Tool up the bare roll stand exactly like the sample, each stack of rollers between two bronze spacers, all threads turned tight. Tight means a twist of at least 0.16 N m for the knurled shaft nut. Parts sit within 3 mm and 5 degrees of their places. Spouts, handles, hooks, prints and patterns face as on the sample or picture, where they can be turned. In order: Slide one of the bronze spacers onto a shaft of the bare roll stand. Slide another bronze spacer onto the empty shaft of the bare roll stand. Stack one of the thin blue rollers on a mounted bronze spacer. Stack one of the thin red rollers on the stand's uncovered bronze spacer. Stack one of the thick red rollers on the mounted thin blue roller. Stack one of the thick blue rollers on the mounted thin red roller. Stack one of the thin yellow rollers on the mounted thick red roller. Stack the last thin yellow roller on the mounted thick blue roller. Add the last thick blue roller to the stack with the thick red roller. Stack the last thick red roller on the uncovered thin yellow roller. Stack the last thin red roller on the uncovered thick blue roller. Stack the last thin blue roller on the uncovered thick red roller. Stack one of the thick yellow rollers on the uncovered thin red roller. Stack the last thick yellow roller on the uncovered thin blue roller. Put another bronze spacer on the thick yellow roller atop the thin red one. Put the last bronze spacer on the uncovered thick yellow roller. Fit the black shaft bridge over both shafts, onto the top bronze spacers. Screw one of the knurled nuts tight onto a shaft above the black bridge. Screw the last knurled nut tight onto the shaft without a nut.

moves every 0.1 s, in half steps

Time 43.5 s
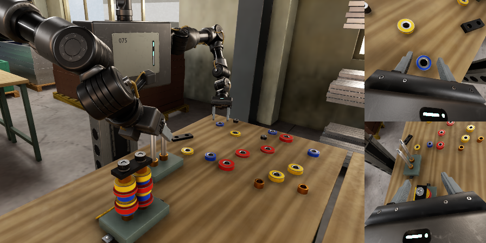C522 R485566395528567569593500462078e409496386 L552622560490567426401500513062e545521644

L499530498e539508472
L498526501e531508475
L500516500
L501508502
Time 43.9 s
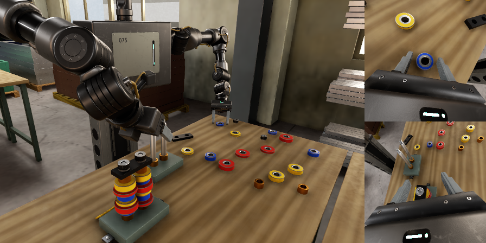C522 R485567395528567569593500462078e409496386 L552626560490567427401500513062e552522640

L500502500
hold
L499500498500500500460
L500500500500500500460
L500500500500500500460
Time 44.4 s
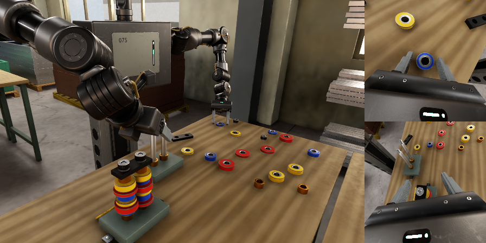C522 R485567395528567569593500462078e409496386 L552627560490567427401500513055e552522639

L500498500500500500460
L500498500500500500460
L500498500500500500490
L500500500500500500490
L498500501500500500490
hold
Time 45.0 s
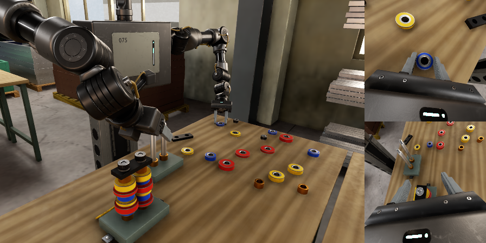C522 R485567395528567569593500462078e409496386 L552627560490567427401500513043e552522639

hold
hold
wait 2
L498482494500502500500
L491464486500506500500
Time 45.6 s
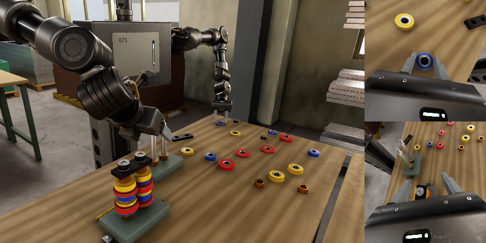C522 R485567395528567569593500462078e409496386 L552625560490567427401500514043e552522640

L476442466500516500500
L460428447498528501500
L449424427498538501500
L444430421500542500500
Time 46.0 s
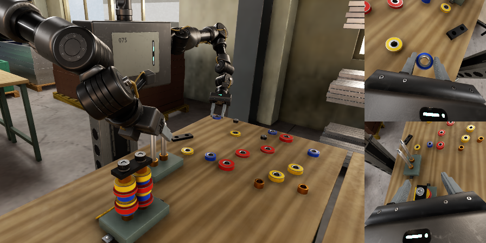C522 R485566395528567569593500462078e409496386 L544612549476567430405500532043e549519641

L440436416500546500500
L438440415500548500500
L437444413500548500500
L437446413500546500500
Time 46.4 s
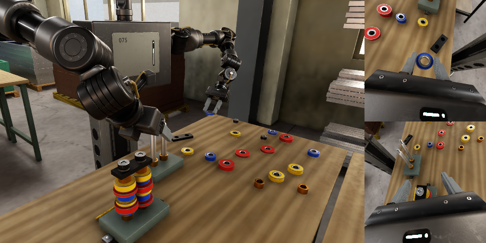C522 R485566395528567569593500462078e409496386 L532600533456567441420500560043e560524632

L437448413500546500500
L437450413501548502500e591534369
L439452412501548502500e586526350
L439452412500550500500e577512336
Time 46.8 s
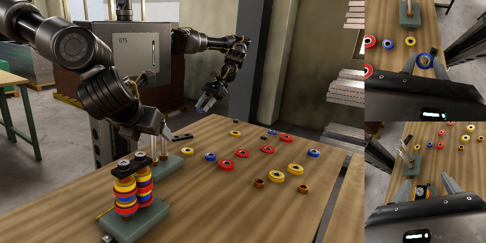C522 R485566395528567569593500462078e409496386 L520591516439567458443500582043e577531608

L437452413498550501500e565502321
L437454413498548501500
L437454413498548501500
L437456413500548500500
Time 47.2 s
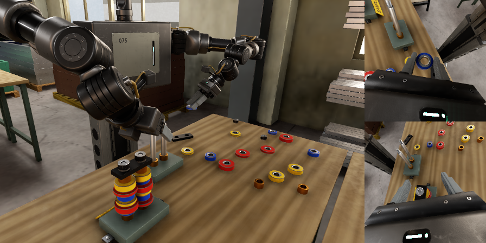C522 R485567395528567569593500462078e409496386 L508582499429567480473500596043e587530574

L439456412500548500500
L441458411500548500500
L441462411500548500500
L440462409500548500500
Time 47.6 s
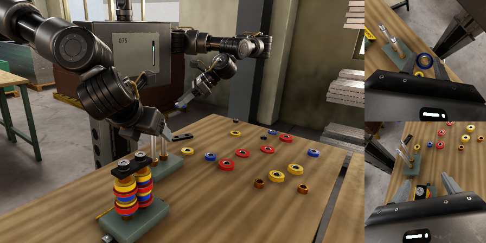C522 R485567395528567569593500462078e409496386 L497574482426567504505500600043e583525538

L440466409500548500500e426444333
L441470411498548501500
L440480409498548501500
L442490409500548500500
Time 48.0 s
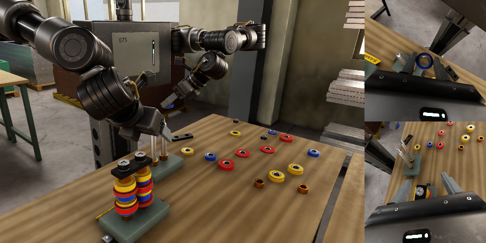C522 R485567395528567569593500462078e409495386 L485569464431567528538500593043e566514507

L442504411499546498500
L446518416499542498500e327434384
L462532440497530499500e366456425
L483536466497518499500e422484459
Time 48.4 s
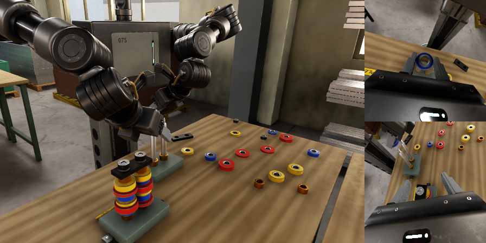C522 R484567394528567569593500462078e409496386 L476573450441567545560499580043e536502484

L498526490e471506485
Le497504497
hold
L501500502
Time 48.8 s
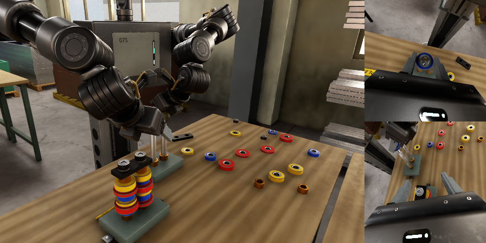C522 R485567395528567569593500462078e409496386 L476575449441567545561500579043e533502482

hold
L498506501
L499516503502500499500
L499524503
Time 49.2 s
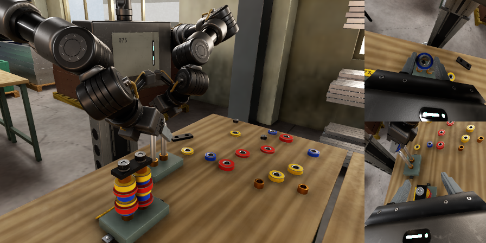C522 R485567395528567569593500462078e409496386 L476577449441567545561499579043e533503482

L498528501
L500532500e495512498
L500534500e499508498
L501542502e497516497
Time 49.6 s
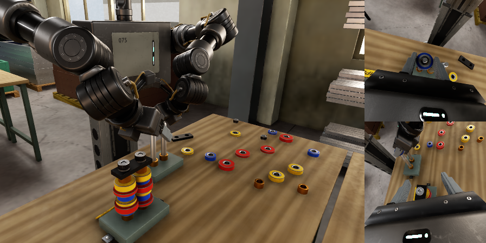C522 R485567394528567569593500462078e409496386 L476584449442567546561499579043e532506481

L501558502
L501574502
L501586502
L501586502
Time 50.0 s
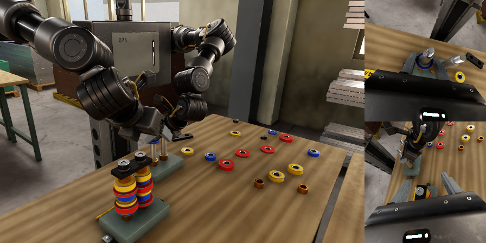C522 R485567394528567569593500462078e409495386 L476598449441567545561499579043e531514479

L501584502
L501570502
L501554502
L501538502
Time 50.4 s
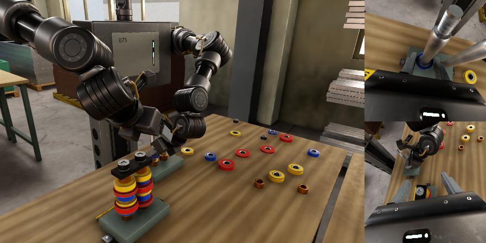C522 R485567394528567569593500462078e409495386 L476611449441567545561500580043e528524477

L501526502
L501516502500502500510
L501508502500502500505
hold
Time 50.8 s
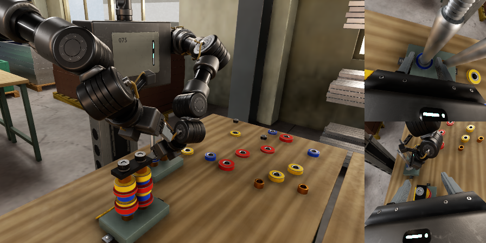C522 R485567395528567569593500462078e409495386 L476614450442567546561500579048e526527477

hold
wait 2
L514490492500498500500
L531480486500496500500
L562470483500490500500
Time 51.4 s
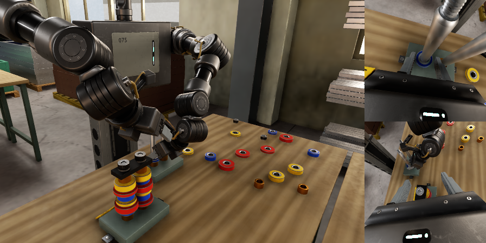C522 R485567395528567569593500462078e409496386 L478613448441567545560500580048e527526477

L586466489500484500530
L605470501500478500500
L613476515500474500500
L613484527500468500500
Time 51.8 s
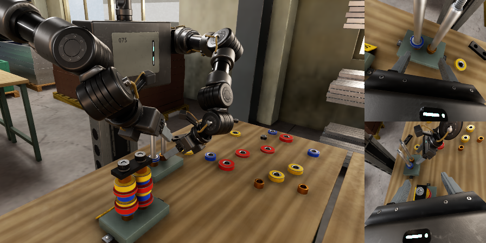C522 R485567394528567569593500462078e409496386 L497607448436567537549500587078e541521484

L609488533500466500500
L607492539500466500500
L606496543500466500500
L605498546500464500500e590504596
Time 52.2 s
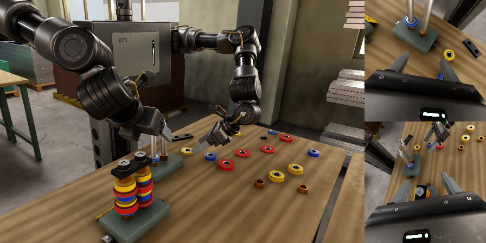C522 R485567395528567569593500462078e409496386 L518605455429567521528500596078e561519500

L604500548500464500500e579508600
L605502550500464500500e575512602
L604504553500462500500e564506606
L604506553500462500500e557508605
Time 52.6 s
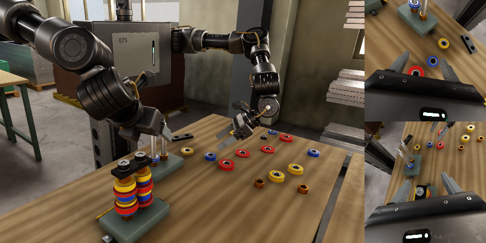C522 R485567395528567569593500462078e409496386 L538606464426567502503500600078e576521520

L604506554500462500500
L604508554500462500500
L604508554500462500500
L604512553500464500500
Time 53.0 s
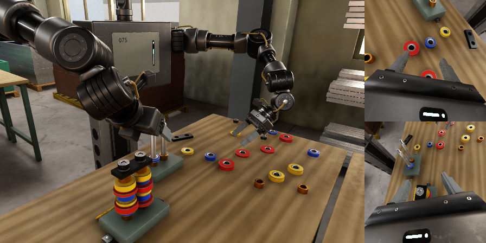C522 R485567395528567569593500462078e409496386 L559607475428567483478500597078e584522539

L604514553500464500500
L604518553500464500500
L604520554500462500500
L599528552500464500500
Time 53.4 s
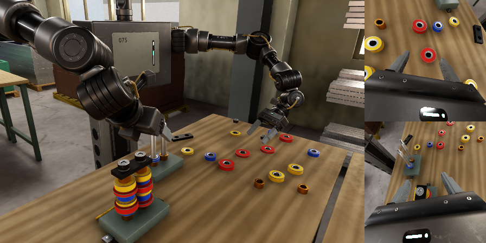C522 R485567395528567569593500462078e409496386 L579610485434567466454500589078e587526554

L591536549502468499500
L567540535502476499500
L539536519500486500500
L515524507499494498500
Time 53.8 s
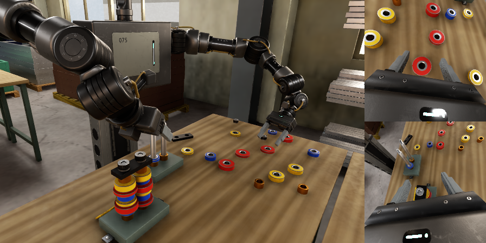C522 R485567395528567569593500462078e409496386 L593617492440567456440499580078e587532560

hold
hold
L500500500500500500500
L500500500
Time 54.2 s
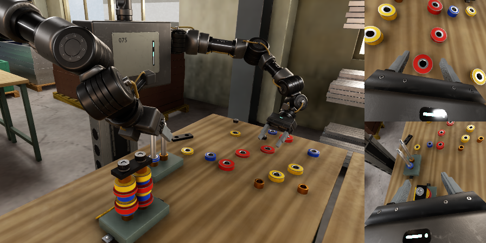C522 R485567395528567569593500462078e409496386 L593618493441568455439500580078e587533560

hold
L499506498
L500516500
L500526500498500501500
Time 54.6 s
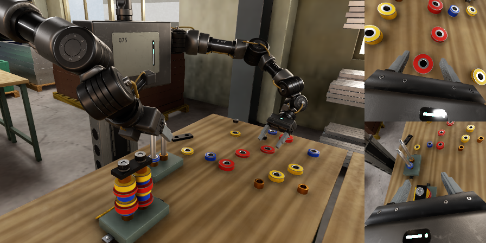C522 R485567395528567569593500462078e409496386 L593620492441567455439500580078e587534559

L500532500
L500530500
L500524500
L500516500
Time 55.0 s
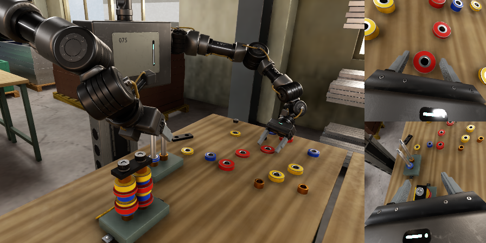C522 R485567395528567569593500462078e409496386 L593625492441567455439500580078e586538557

hold
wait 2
L500500500500500500460
L500500500500500500460
L500500500500500500460
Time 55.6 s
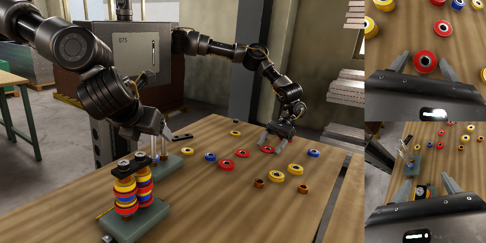C522 R485567395528567569593500462078e409496386 L593626492441567455439500580078e586539557

hold
L500500500500500500460
L500500500500500500490
L500500500500500500490
L500500500500500500490
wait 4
L493482498
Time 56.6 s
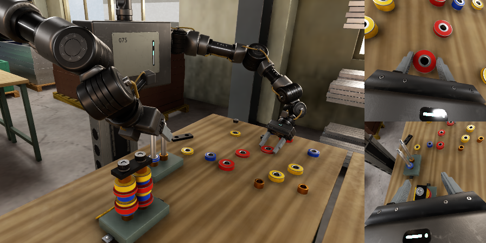C522 R485567395528567569593500462078e409496386 L593626492441567455439500580059e586539557

L483462496
L458438486500502500500
L432424479
L410422472500504500500
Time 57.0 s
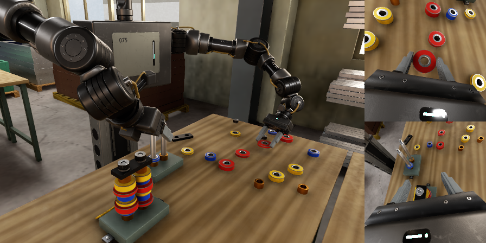C522 R485567395528567569593500462078e409496386 L586617490441567456440500580059e587531563

L403426471500504500500
L398434468500506500500
L395438467
L391444467499504503500
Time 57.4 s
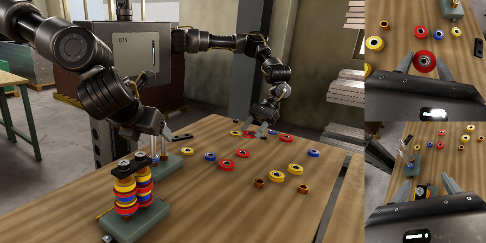C522 R485567395528567569593500462078e409496386 L567604484440568457442500582059e587525568

L391446467499504503500
L390448465499506503500
L390448465500506500500
L388450465500506500500
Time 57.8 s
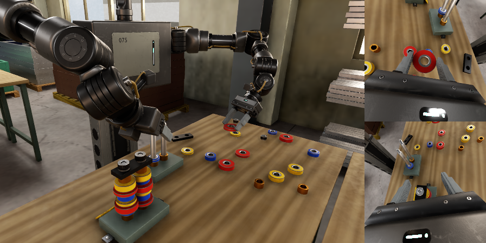C522 R485567395528567569593500462078e409496386 L546594477438567459445500583059e587523566

L391452467
L388452465499504503500
L388452465499504503500
L388454465500506500500e488480423
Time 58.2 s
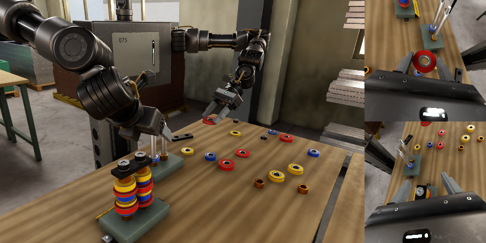C522 R485567395528567569593500462078e409496386 L524585470437567461447500585059e587521556

L386456464500506500500e484476414
L386458464500506500500e480476409
L386460464e475480407
L387466466498504501500e467482401
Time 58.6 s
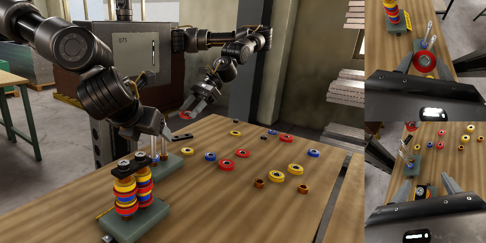C522 R485567395528567569593500462078e409496386 L502577463436567463450500587059e583517539

L394474468498504501500e461484404
L415490474500504500500
L443504481
L473508491
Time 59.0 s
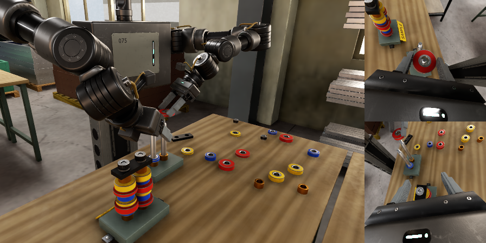C522 R485567394528567569593500462078e409496386 L485575458435568465452500588059e577515523

hold
hold
hold
hold
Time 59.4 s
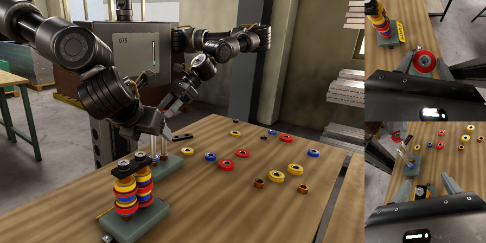C522 R485566395528567569593500462078e409496386 L484576458435567465452500588059e576516522

L500508500498502501500
L501518502
L501526502
L501530502
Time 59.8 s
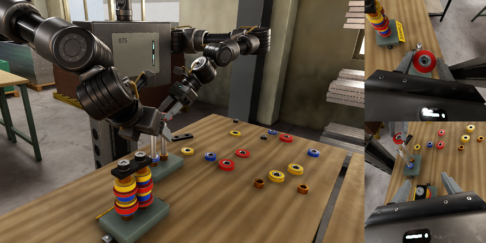C522 R485567395528567569593500462078e409496386 L484579458435567465453500588059e576518522

L498532501
L498536501
L500550500
L501566502
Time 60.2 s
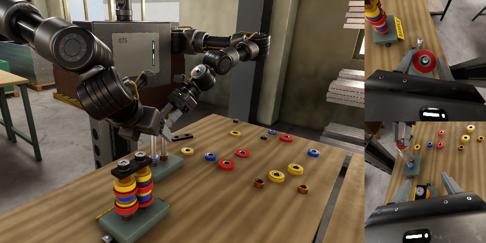C522 R485567395528567569593500462078e409496386 L484586458435567465453501588059e576525521

L501580502e494556496
L500586500
L502584499
L500578500
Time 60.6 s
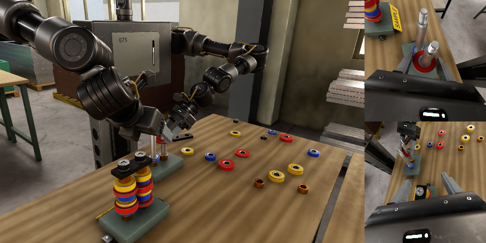C522 R485567395528567569593500462078e409495386 L484602458434567465453500588059e575537521

L500560500
L501546502
L500530500
L500520500500500500513
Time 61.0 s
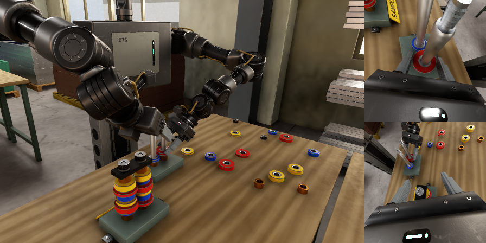C522 R485567395528567569593500462078e409495386 L484612458435567465453500588059e574544521

L500510500
hold
hold
hold
hold
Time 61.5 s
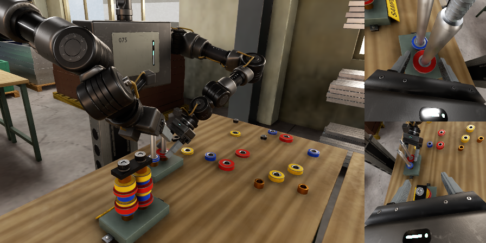C522 R485567395528567569593500462078e409495386 L484614458435567465453500588072e574545521

R515508516 L514492508
R529520532 L534484515500498500500
R548532552 L564474523500494500500
R561540565 L588470529501490502490
